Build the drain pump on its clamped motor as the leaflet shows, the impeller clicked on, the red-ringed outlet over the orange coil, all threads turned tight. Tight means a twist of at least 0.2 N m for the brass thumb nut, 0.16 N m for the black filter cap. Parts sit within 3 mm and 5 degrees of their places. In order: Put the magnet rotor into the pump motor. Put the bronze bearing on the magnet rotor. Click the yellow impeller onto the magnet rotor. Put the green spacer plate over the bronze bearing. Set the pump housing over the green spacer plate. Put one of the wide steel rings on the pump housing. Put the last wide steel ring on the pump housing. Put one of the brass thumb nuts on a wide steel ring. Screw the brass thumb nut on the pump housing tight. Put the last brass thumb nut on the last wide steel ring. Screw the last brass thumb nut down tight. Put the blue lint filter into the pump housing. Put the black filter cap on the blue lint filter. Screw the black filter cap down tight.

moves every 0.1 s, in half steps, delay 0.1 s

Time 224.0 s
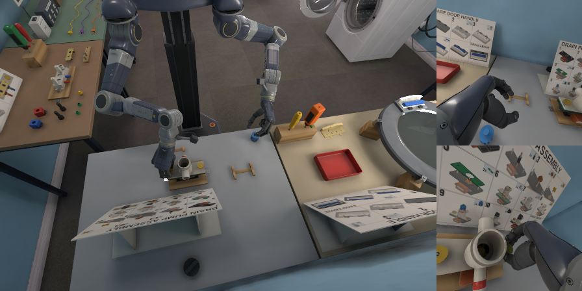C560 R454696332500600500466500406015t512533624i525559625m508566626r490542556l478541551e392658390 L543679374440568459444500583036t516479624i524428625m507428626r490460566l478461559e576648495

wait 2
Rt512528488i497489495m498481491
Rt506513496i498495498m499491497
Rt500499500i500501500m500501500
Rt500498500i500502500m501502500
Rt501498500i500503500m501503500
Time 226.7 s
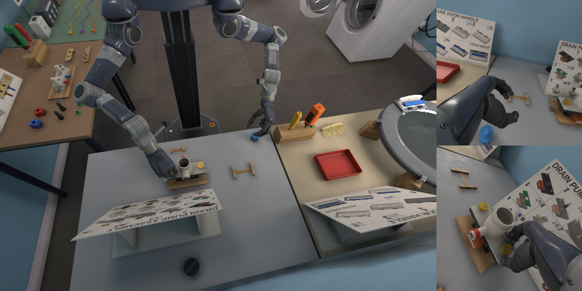C560 R453695332500600500568500426024t515527624i524567625m507566625r490540566l479539559e371653396 L543679374440569459444500583036t516479624i524428625m507428626r490460566l478461559e576648495

Rt501505498i499500499m499497498r500500499
Rt502518493i498495497m499491495r500500497l500500498
R498500501t503526489i498491496m499487493
Rt502519493i499493498m500489496r500500497l501500497
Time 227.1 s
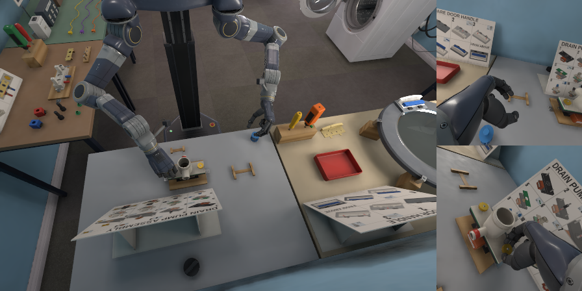C560 R453696333500600500568500426018t515531624i523563625m506565625r490540565l479539559e371653396 L543679374440569459444500583036t516479624i524428625m507428626r490460566l478461559e576648495

R500498500500510500500t502520493i499491498m500487496r500500497
R500498500500528500500t502522492i498490497m500487495l501500498
R498498501500544500500t503524491i498489497m499486495r500500497l500500498
R498498501500556500500t504525490m499486494l500500498
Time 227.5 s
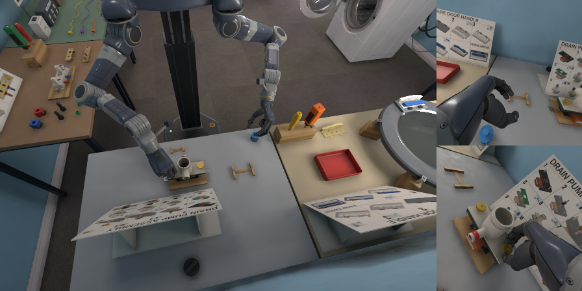C560 R453696333500600501560501420017t514532624i524562625m506564625r490540562l479539556e372654396 L543679374440569459444500583036t516479624i524428625m507428626r490460566l478461559e576648495

R498498501498566501500t506528489i498488496m499484493r500500497l500500498e531510488
R497498500498572501500t509529487i498487495m500483492r500501497l500501498
R496498498500572500500t512529487l500501498
R500498500500568500500i497487495e555502476
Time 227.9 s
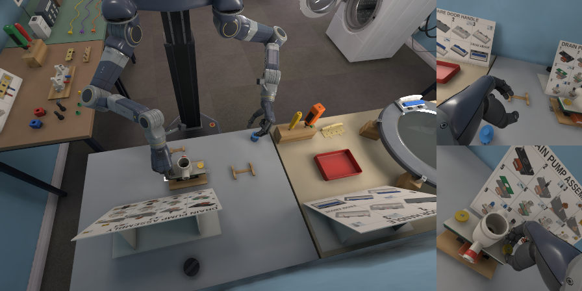C560 R453696333500600500518500402015t508533623i524562625m505563625r490540558l479540553e379657395 L543679374440569459444500583036t516479624i524428625m507428626r490460566l478461559e576648495

R501498502500562500500t515529487r499501499l500501499
R504498502500552500500i496486495m500488495
R503496503500536500500t518528488i496485494m500488494r500501499l500501499
R504496502500518500500
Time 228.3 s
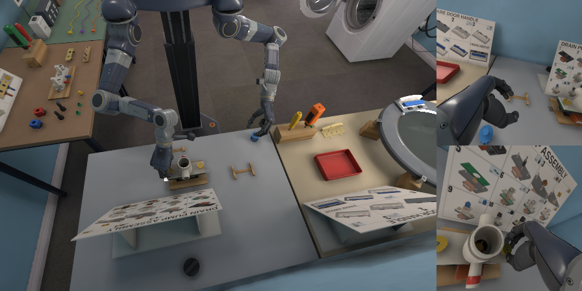C560 R452696332500600500469500405011t506535622i524562625m506559624r490542557l478541551e390658391 L543679374440569459444500583036t516479624i524428625m507428626r490460566l478461559e576648494

hold
Rt519527488i498484494m499491496r500501499
hold
R501498502500500500500
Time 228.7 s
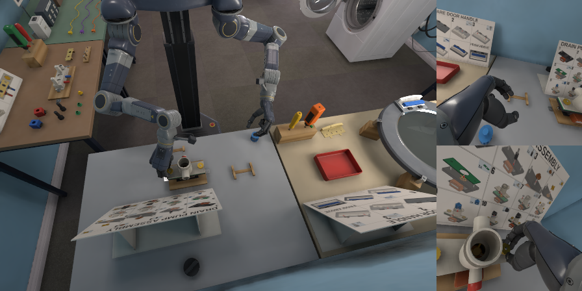C560 R452696332500600500464500407010t507535622i523562625m506557623r490542556l478542551e391658390 L542679374440569459444500583036t516479624i524428625m507428626r490460566l478461559e576648494

Rt519528487i497483493m500494497
Rm500500501
Ri496481492m500503502
Rt514524490i496482493
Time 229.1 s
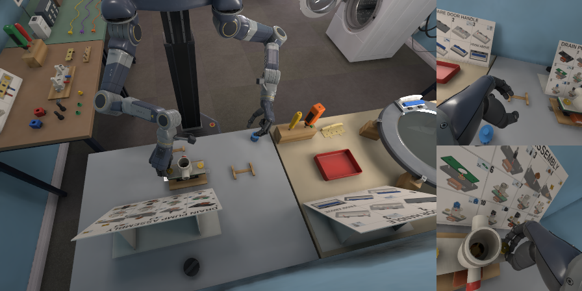C560 R451696333499600500463500407007t510536622i525563625m506553622r490543556l478542551e391658391 L543679375440569459444500583036t516479624i524428625m507428626r490460566l478461559e576648494

Rt508511497i498492498m500500499
Rt500499500i500501500m500498499
Rt500499500i500502500m500500499
Rt501498500i500503500m500502500
Rt502498500i500504500m500504500
